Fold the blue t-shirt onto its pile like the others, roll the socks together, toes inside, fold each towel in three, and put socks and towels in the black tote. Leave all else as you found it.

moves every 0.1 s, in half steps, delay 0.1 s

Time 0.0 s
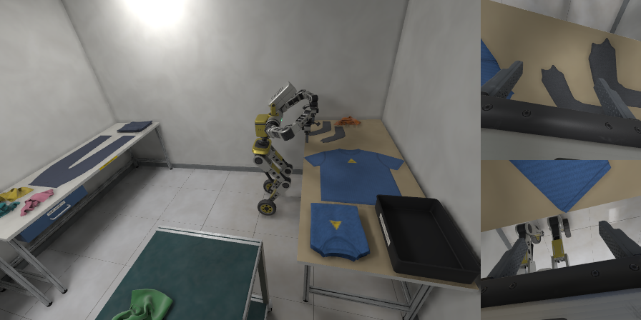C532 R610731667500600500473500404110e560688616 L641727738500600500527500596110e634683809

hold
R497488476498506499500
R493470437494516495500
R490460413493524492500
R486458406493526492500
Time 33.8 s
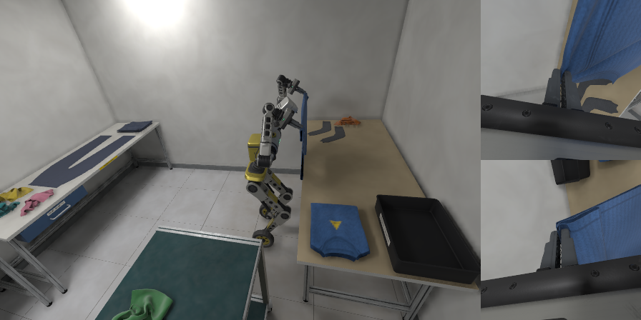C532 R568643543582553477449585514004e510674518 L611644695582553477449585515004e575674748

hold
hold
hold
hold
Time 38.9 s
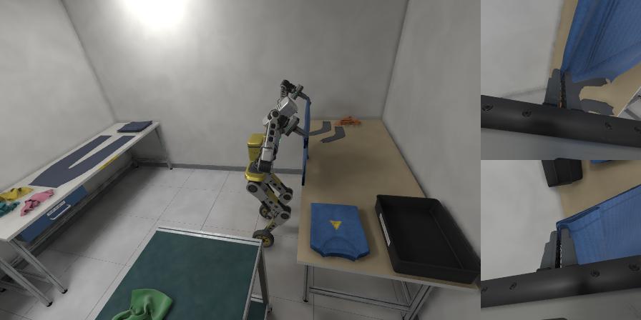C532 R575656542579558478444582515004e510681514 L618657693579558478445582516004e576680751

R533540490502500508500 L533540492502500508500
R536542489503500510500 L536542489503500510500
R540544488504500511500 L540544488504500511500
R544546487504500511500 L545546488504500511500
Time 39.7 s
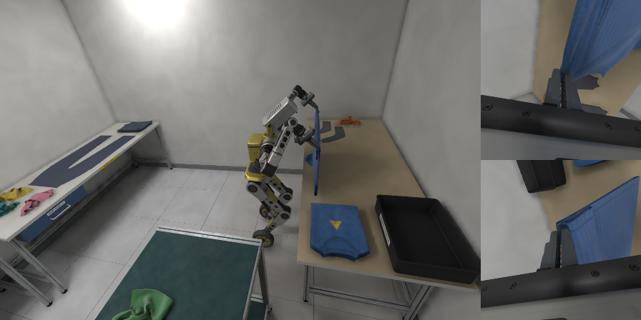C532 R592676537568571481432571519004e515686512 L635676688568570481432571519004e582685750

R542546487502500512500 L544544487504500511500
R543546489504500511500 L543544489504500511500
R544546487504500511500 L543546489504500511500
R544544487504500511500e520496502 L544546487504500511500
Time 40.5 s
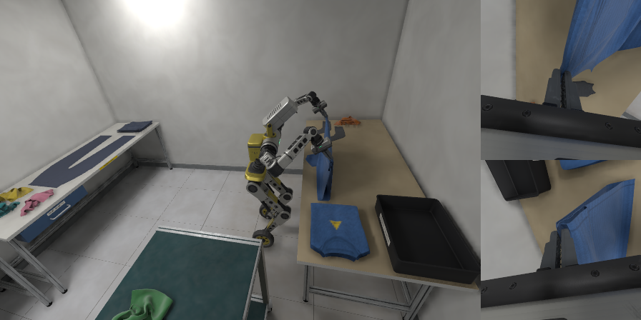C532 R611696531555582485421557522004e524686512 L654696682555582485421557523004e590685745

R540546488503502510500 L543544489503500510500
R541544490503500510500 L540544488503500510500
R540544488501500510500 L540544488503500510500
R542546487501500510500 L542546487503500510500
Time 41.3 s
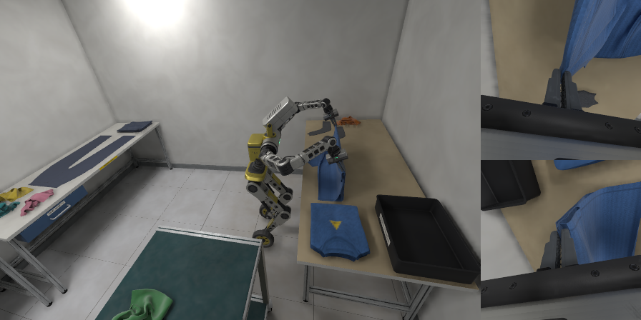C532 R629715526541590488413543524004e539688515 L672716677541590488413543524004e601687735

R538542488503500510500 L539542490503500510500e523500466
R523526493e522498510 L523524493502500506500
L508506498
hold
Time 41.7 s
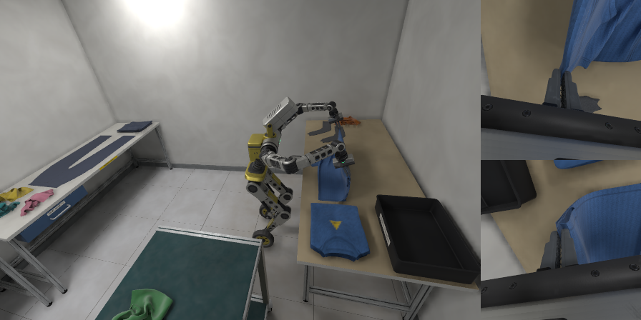C532 R636723524536593490411538525004e547688517 L679723675536593490411537525004e606687728

hold
hold
hold
hold
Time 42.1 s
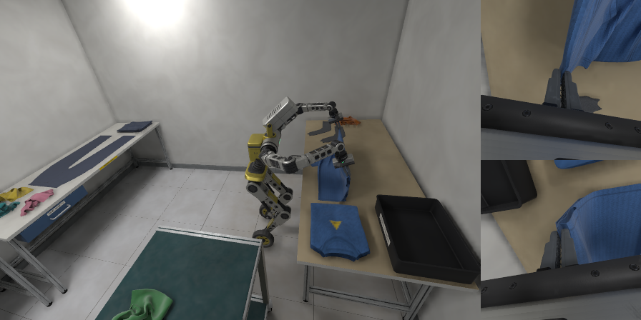C532 R636723524537593490411538525004e547688517 L679723675536593490411538525004e606687728

hold
R500500500
hold
hold
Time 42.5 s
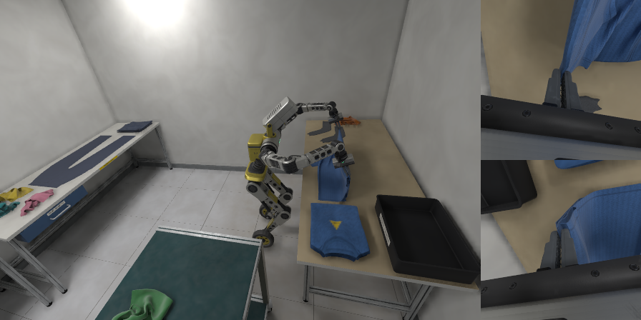C532 R636723524537593490411538525004e547688517 L679723675536593490411538525004e606687728

hold
hold
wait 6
L498500501
R498500501 L496500501 B501500500
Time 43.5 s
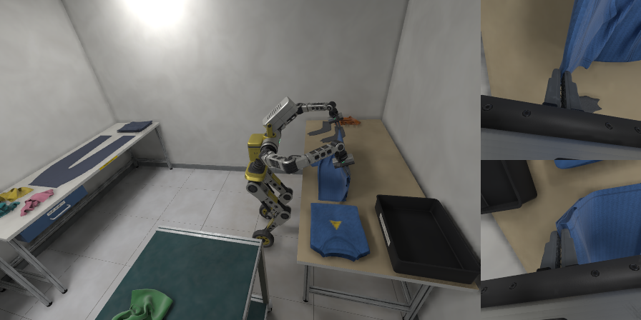C532 R636723524537593490411538525004e547688517 L679723676536593490411538525004e606687728

R494498502 L494498502 B502500500
R492498502 L492500502 B504500500
R490500501 L490500503 B505500500
R488500502 L489500505 B507500500
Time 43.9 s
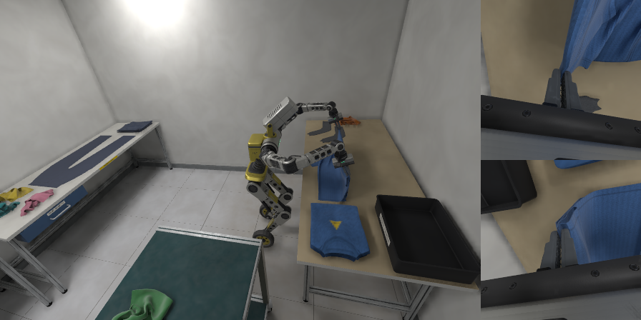C532 R636722525537592490411538525004e547688517 L678723675536593490411538525004e607687729

R485500505 L485498505 B508500500
R483500505 L483500505 B509500500
R481500506 L481500506 B510500500
R479500506 L477500507 B511500500
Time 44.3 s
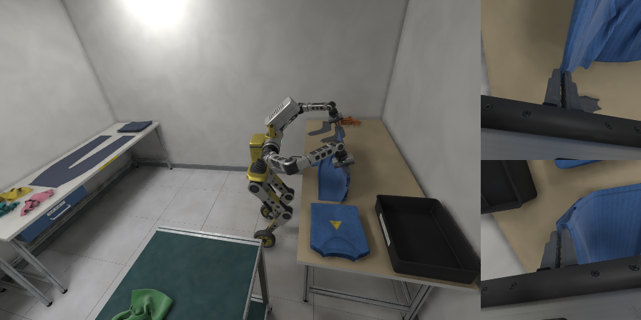C532 R636723524537592490411538525004e547689515 L678723675537593490411538525004e608688730

R475500506 L477500507 B513500500
R473500506 L475500508 B514500500
R473500508501500502500 L473500508 B514500500
R471500509 L471500509 B514500500
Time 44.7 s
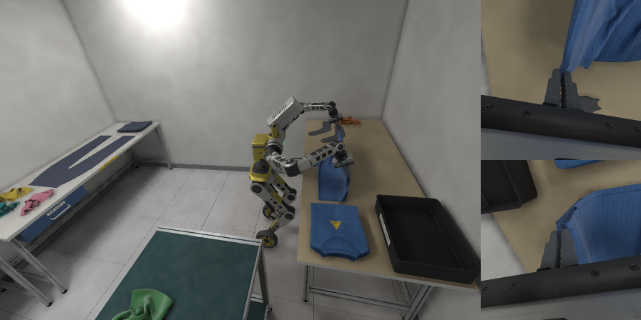C532 R636723524537592490411538525004e548689511 L679723675537593490411538525004e611688733

R469498509 L469498509 B515500500
R469500507 L469500507 B516500500
R469500507 L469500507 B517500500
R469500509 L467500510 B517500500
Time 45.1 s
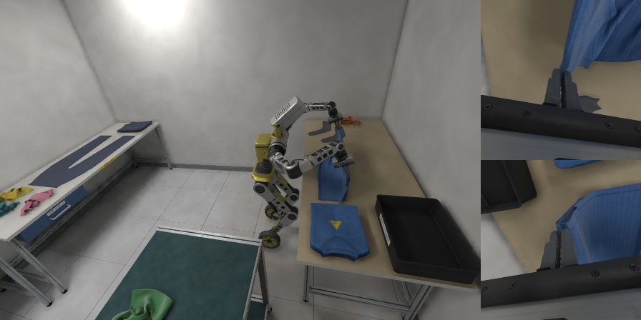C532 R636722525536593490411538525004e550691508 L678723676537593490411538525004e614690735

R467500510 L467500510 B517500501
R467500508 L467500510 B517500501
R467500508 L467500510 B517500500
R467500510 L469500509 B516500500
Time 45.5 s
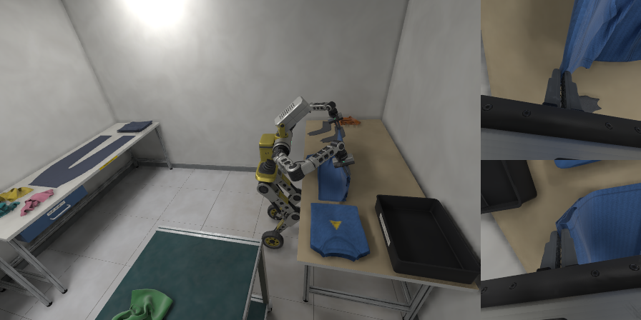C532 R636722525536593490411538525004e552692505 L678723676537592490411538525004e617691737

R469500509 L469500509 B516500500
R469500507 L469498509 B516500500
R471500507 L471500507 B516500500
R471500507 L471500509 B515500500
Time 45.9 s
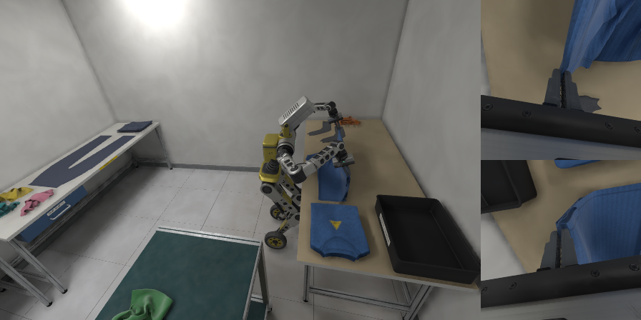C532 R636722525536593490411538525004e554694502 L678723676537592490411538525004e620693739

R473500508 L473500508 B514500500
R475500508 L475500508 B513500500
R477500507 L477500507 B512500500
R476500505 L477500507 B511500500
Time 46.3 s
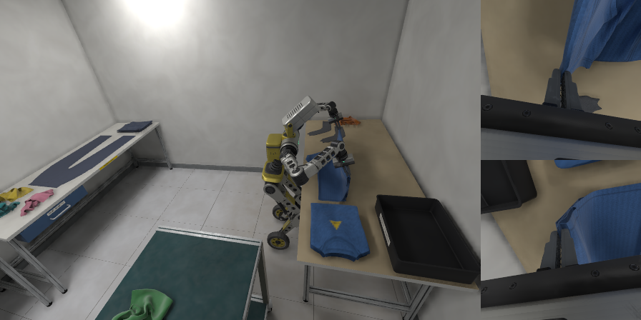C532 R636723525536593490411538525004e556696499 L679723676537593490411538525004e623695740

R479500506 L478500505 B510500500
R483500505 L482500503 B509500500
R487500504 L487500504 B508500500
R488498502 L489500505 B507500500
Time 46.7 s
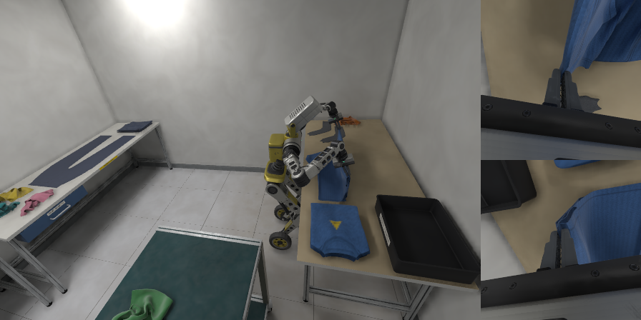C532 R636723525536593490411538525004e557698498 L678723676537593490411538525004e625696741

R490500501 L490500503 B505500500
R492500502 L492500502 B504500500
R494500502 L494498502
hold
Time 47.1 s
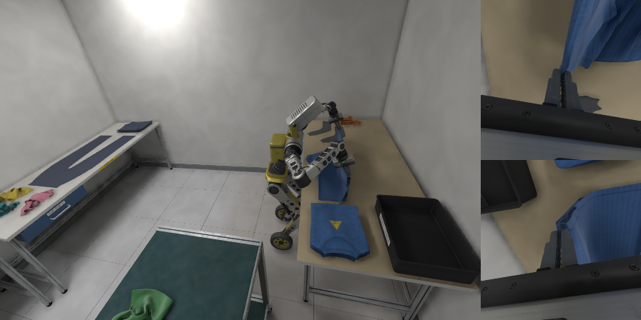C532 R636723525536593490411538525004e558698497 L679723676536593490411538525004e627697741

hold
hold
hold
L500500500
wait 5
R502502499 L502502499
R515514495497500503500 L515514495501500502500
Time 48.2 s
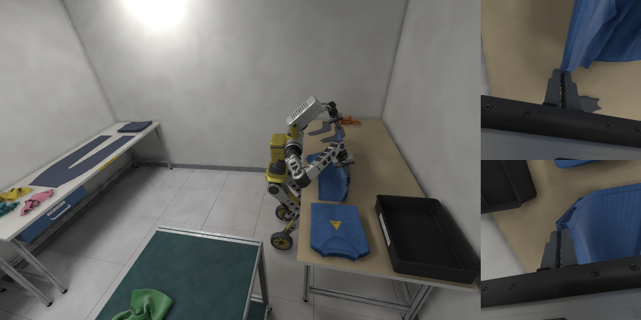C532 R636723525536593490411537525004e558699497 L678723676536593490411538525004e627697741

R531528491495500506500 L531528491502500506500
R538536488496500507500 L539536490502500506500
R538536488494500508500 L538536488502500506500
R536534489494500508500 L538534488502500506500
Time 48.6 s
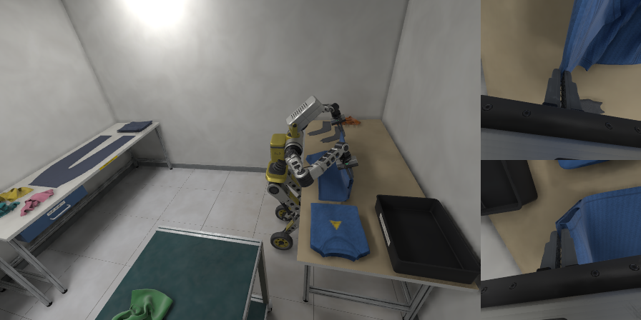C532 R642728523533594488409535524004e563697497 L684728674533594491410535525004e630696739

R538534488494502506500 L538536488502500506500
R538536488495502506500 L536536489501500504500
R536534489496500507500 L537534491501500504500
R536534489494500508500 L539534490502500506500
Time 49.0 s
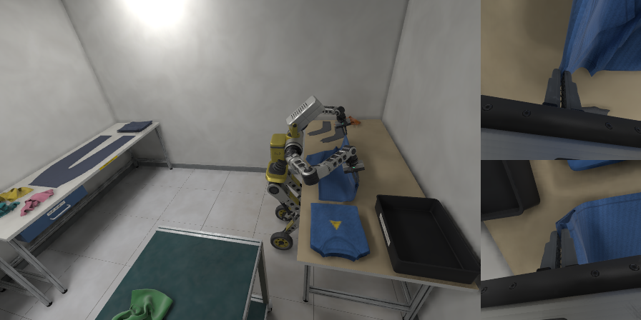C532 R650735521527595484408531524004e571696498 L692735672529595492408531526004e636696734

R538536488492500507500 L538536488
R538538488494500506500 L538538488501500504500
R538536488494500506500e541496512 L538536488501500504500
R538536488492502507500e542494514 L538536488501500504500
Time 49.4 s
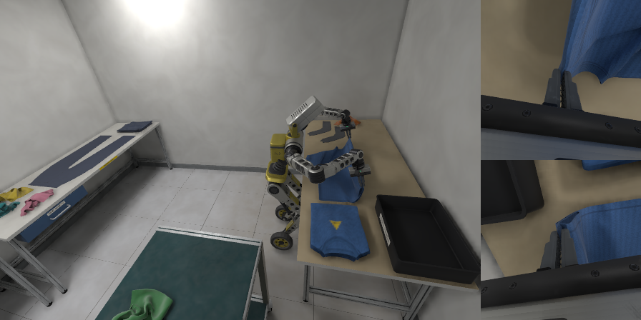C532 R658743518522595479406526522004e580696500 L700743669526596493407527526004e641697729

R538536488492502507500 L539536490501500504500
R538536488494500506500 L539538490501500504500
R538536488494500506500 L538538488501500504500e525502467
R538536488494500506500 L538536488501500504500
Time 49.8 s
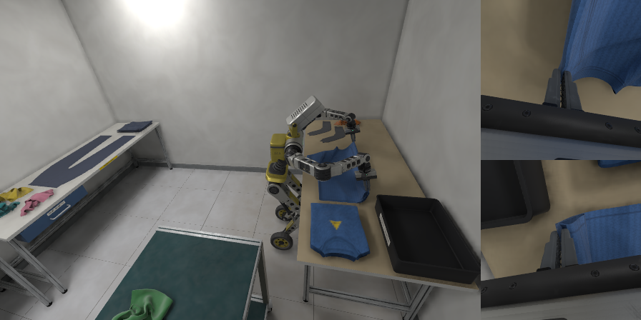C532 R666751516517595474405523522004e590696504 L709751667522597494406523526004e647699723

R538536488494500506500 L538534488501500504500
R534530489495502504500 L534532489
R529526491495502504500 L529526491501500502500
R525524492497500503500 L525524494501500504500
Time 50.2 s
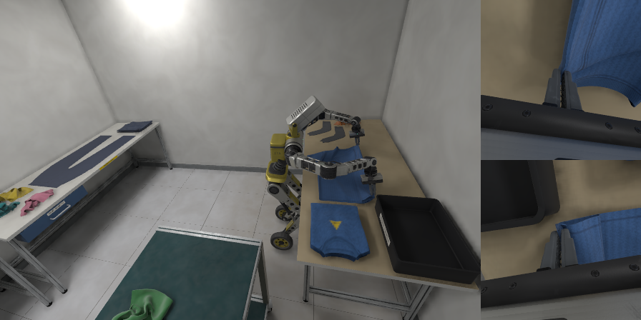C532 R675759514512595470404520522004e599698509 L717759664519598494406520526004e653700716

R527524492497500505500 L527524492
R527524492 L527524492501500502500
R527524494497500503500 L527524492501500502500
R527524492497500503500 L527524494501500504500
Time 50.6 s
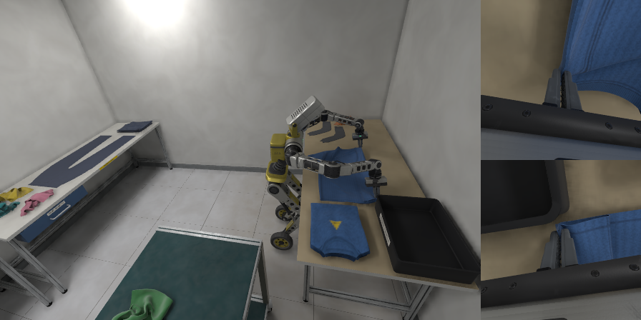C532 R680764512509594468404517522004e606701513 L723764663517598495405518526004e656703709

R527524492497502505500 L527524492
R521522494 L521522494501500502500
R517518495 L517520495
R515516495 L516518497502500501500
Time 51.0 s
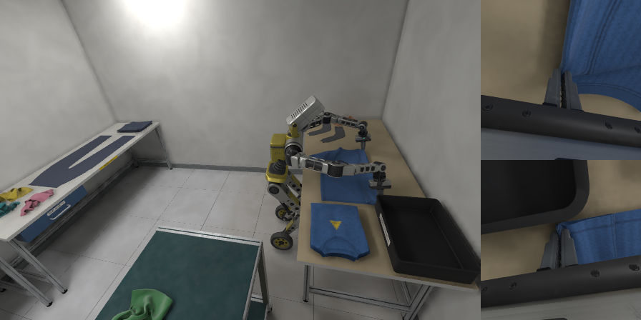C532 R686769510506594467404514523004e612704518 L728769661515599495405515527004e659706702

R517518495501500502500 L515516495
R516518497 L515518495
R513516496 L516516497
R510510497 L510510497500500500500
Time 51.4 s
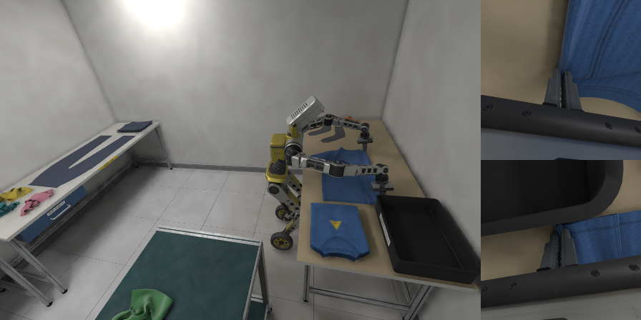C532 R689773509505594467404513523004e616707521 L731773660514599496405514527004e661709697

hold
hold
hold
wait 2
R500500500500500500522 L500500500500500500522
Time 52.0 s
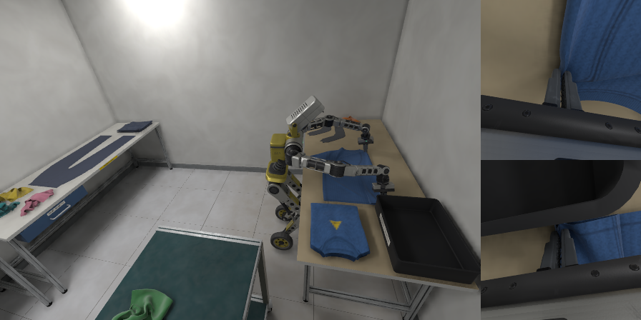C532 R690774509506594467404514523004e617708522 L732775660514599496405514527004e662710695

hold
hold
hold
hold
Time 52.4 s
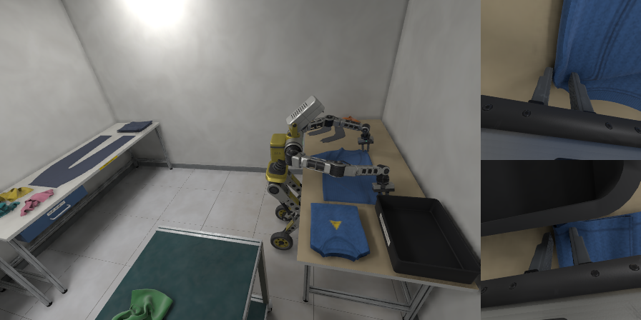C532 R690774509506594467404514523026e617708522 L732775660514599496405514527026e662710695

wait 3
R501488504 L500488500
R500476506 L498476501
R500468508 L498468501
R497466509 L496468501501500502500
R488454514506500500500 L484458501
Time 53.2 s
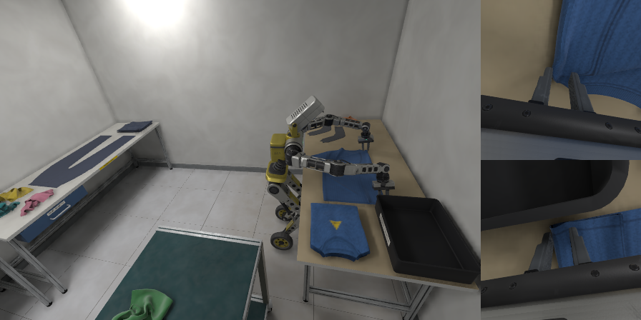C532 R690770510506594467404514523026e616706522 L732770660514599496405514527026e661708696

R474440516511502501500 L469448501501500504500
R468430518515502502500 L463440503501500504500
R470436520515502502500 L465446500502500506500
R483462514 L479468500
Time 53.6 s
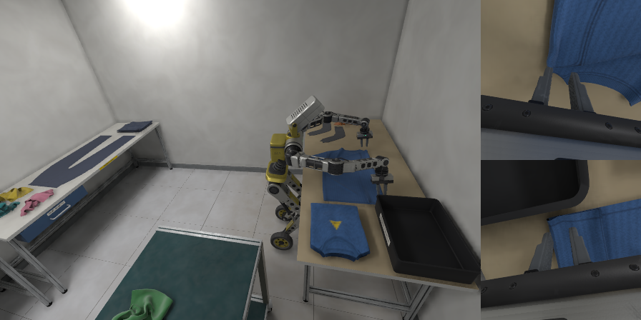C532 R686758514505596473404512524026e612700518 L727760660512599497404512527026e660702701

L494490500
R500502500
hold
hold
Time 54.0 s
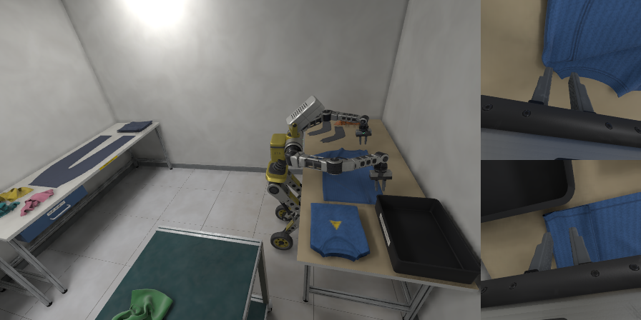C532 R684753515504597477404510525026e610698517 L724756660510599497404510527026e659700702

L500500500
R488498502502500501520 L476498497500500500520
R464496507506500500500 L435494493501500502500
R447494512511500501500 L405490489501500504500e471480557
R443494513511500501500e455490468 L396488488500500506500
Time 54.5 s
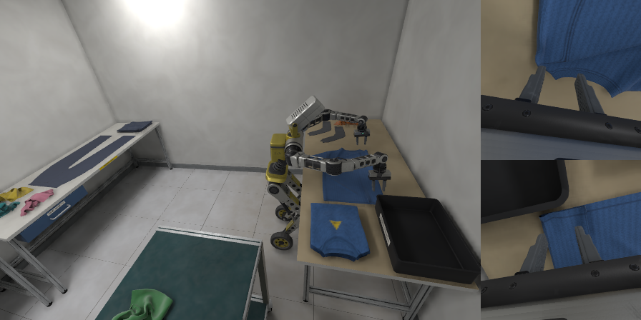C532 R680753516504598479404509525046e607698514 L718755660509600498404510527046e657699707

R445494513511500503500 L398490487500500506500
R445494513511500503500 L396490488502500506500
R445494511511500503500 L395490486502500506500
R443496511511502503500 L395490486502500506500
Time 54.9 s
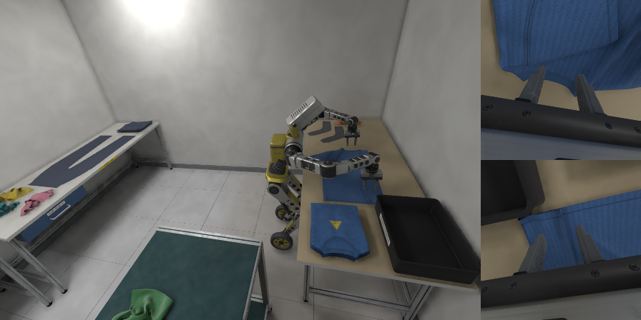C532 R668751519503599487404506526046e597697507 L696753657506600498404506527046e651696717

R443496513509502503500 L395490486500500506500
R445494513509500503500 L396490488500500506500
R445492511511500503500 L396490488502500506500e487486512
R443494511511500503500 L395490486502500506500e491482505
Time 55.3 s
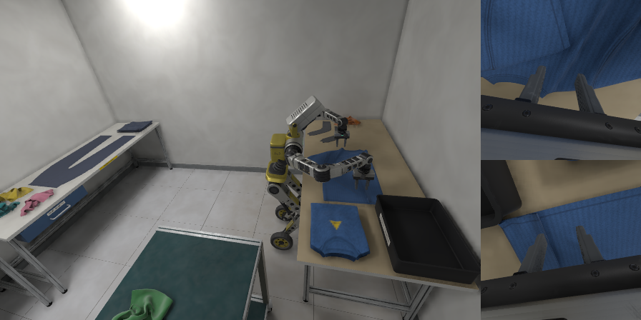C532 R656750521501600494404503527046e587698502 L673751654503600499404503527046e647695722

R457498509509500501500 L417492490
R480498504 L461496495
L491500499
R501500502 L499500498501500504500
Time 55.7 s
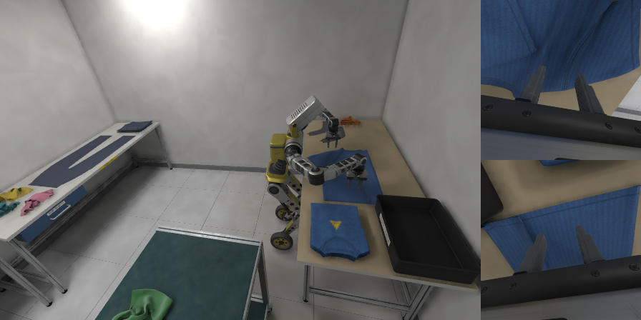C532 R647749523500600500404500527046e579699500 L657749652501600500404501527046e645693723

hold
L500500500
B496500500
B485500500
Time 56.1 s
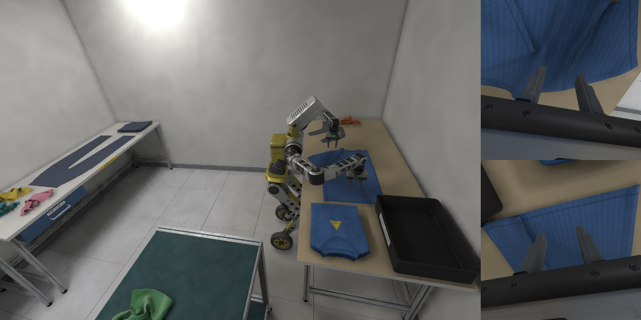C532 R647749523500600500404500527046e579699500 L657749652500600500404500527046e646693723

B470500500
B456500500
B447500500
B444500500
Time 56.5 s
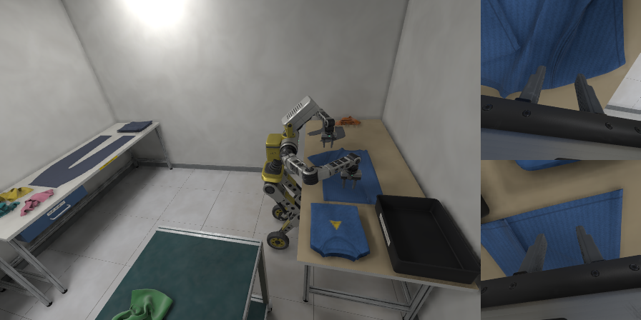C532 R636749526500600500404500527046e568699503 L646749655499600500404499527046e635693726

B447500501
B456500501
B469500500
B485500500
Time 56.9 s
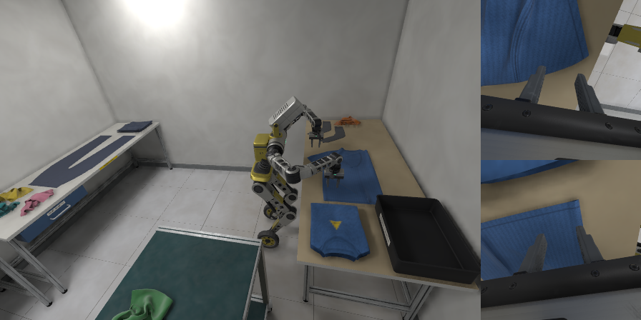C532 R614749532500600500404500527046e546699508 L624749661500600500404500527046e613693732

hold
hold
hold
hold
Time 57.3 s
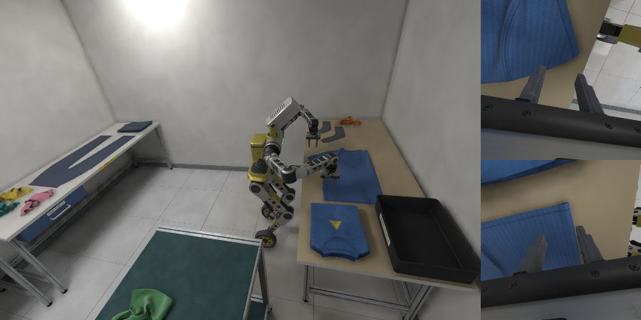C532 R611749533500600500404500527046e543699509 L621749662500600500404500527046e609693733

hold
R501530498500500500497 L497530497500500500497
R503558497 L493558492
R505572494 L493570490
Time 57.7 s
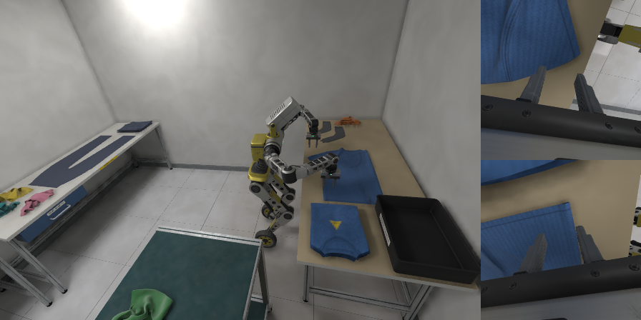C532 R611751533500600500404500527044e543700509 L621752662500600500404500527043e610693733

R505570494 L493568490
R503570495 L493570490
R503566497 L493566492
R503546497 L496546495e508514493
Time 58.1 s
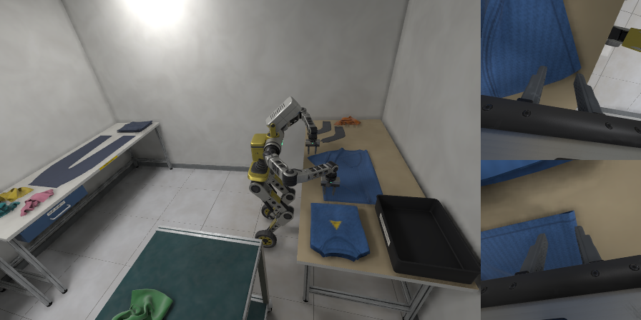C532 R612767532500600500404500527043e544705509 L619767659500600500404499527043e613700730

R502524499 L498526499e503502497
R500514500 L499514498
R498514501 L500514500
R500514500 L500514500
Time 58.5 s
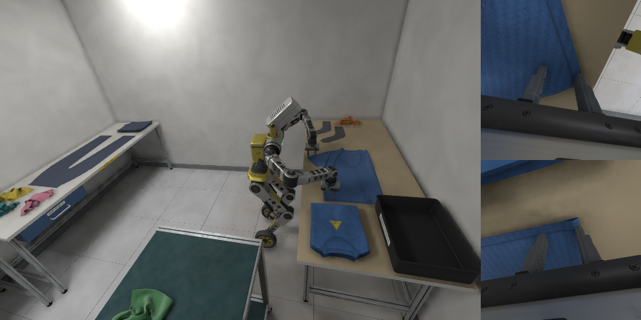C532 R612774532500600500404500527043e545707509 L618774659500600500404500527043e615702728

R500514500 L500514500
L500508500
hold
hold
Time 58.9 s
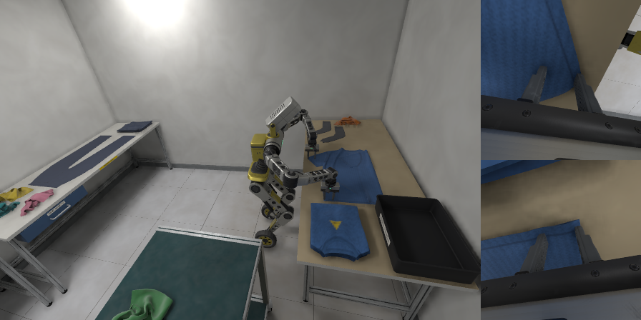C532 R612776532500600500404500527043e545708509 L618776659500600500404500527043e615703728

R500504500501500502490 L500504500500500500490
R500504500501500502490 L500504500500500500490
R500504500500500500490 L500504500500500500490
R498504501500500500490 L500504500500500500490
R498504499500500500490 L501504502500500500490
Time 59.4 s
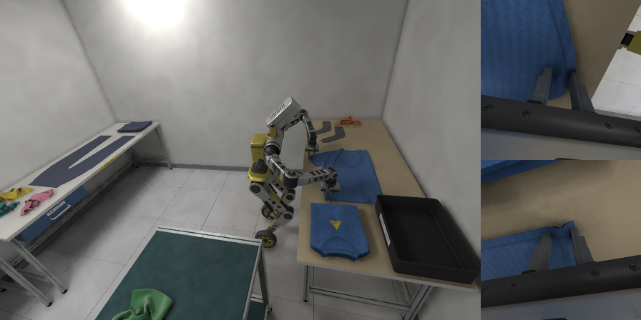C532 R613776532500600500404500527023e545708509 L618776659500600500404500527028e615703728

R498504499501500502490e502492501 L501504502500500500490
R499504498501500502493 L500504500500500500491
R500504500501500502493 L500504500500500500493
L500504500500500500495
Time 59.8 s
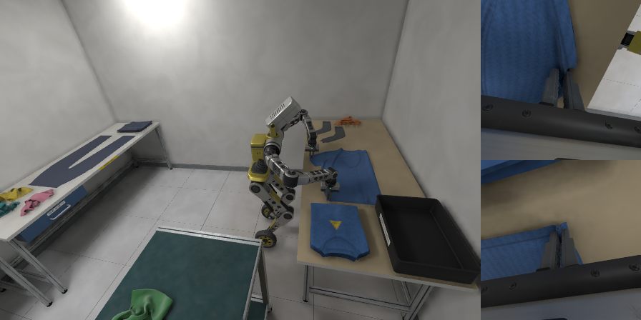C532 R612776531500600500404500527005e545707509 L618776659500600500404500527009e615703728

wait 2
R500504500500500500500
hold
L500504500500500500490
hold
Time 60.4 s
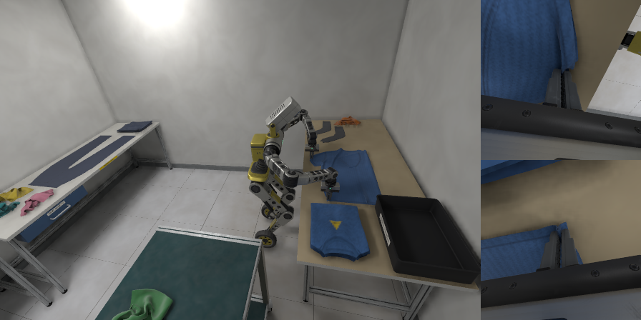C532 R613776532500600500404500527004e545707509 L618776659500600500404500527003e615703728

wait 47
R498500501 L497496503
R496496501 L495486504
R494492502 L494480502
R494488502 L494476502
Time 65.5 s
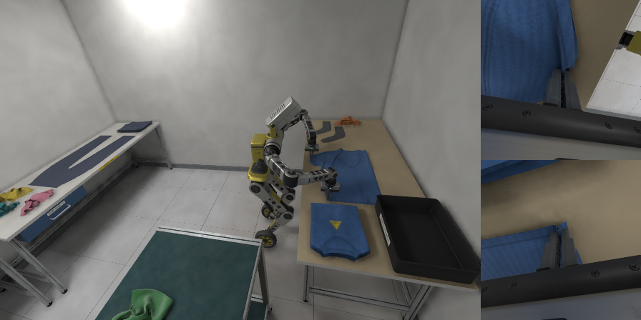C532 R612776532500600500404500527004e545707509 L618775659500600500404500527003e614702729

R494488502 L494476502
R494490502 L492476502
R485490505499500496500 L489466504501500498500
R473488508498500494500 L487454504498500494500
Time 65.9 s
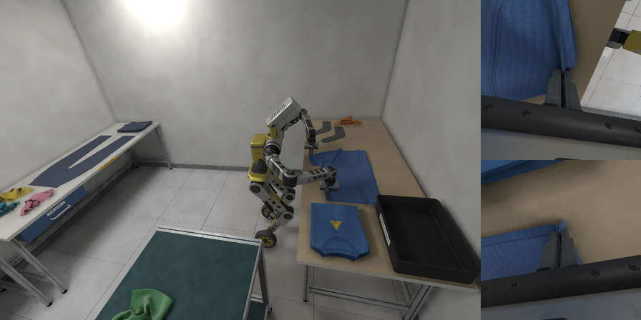C532 R611773532500600500404500527004e544706509 L616770659500600500404500527003e613700730

R465486509498500492500 L483448505498500492500
R467486510498500492500 L483450505498500492500
R467488510498500492500 L482450503500500492500
R467490510498500494500 L484450503498500494500
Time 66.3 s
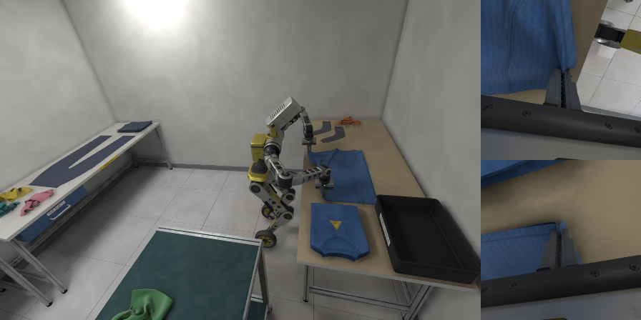C532 R604771534505600499404506527004e535706507 L613759660505600498404506527003e610696733

R464490511498500494500 L485456505498500494500e486476509
R459490510498500494500 L485466505498500494500e488480508
R459490510498500494500 L485470505498500494500e488482508
R460492512499500496500 L485470505498500494500
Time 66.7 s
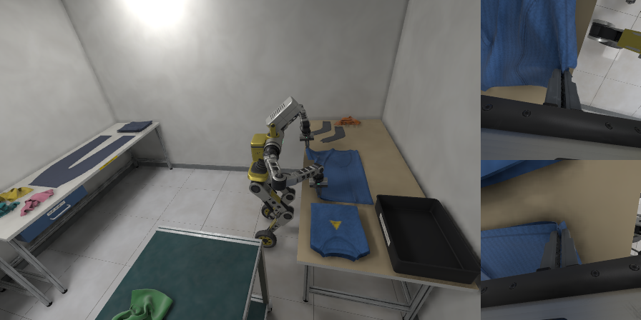C532 R597768536510599497404511527004e526707506 L610750661510599497404511527003e608692735

R460492512499500496500 L485468505498500494500
R460492512498500494500 L485468505499500496500
R459492510498500494500 L485470505499500496500
R461492510499500496500 L488472502499500496500
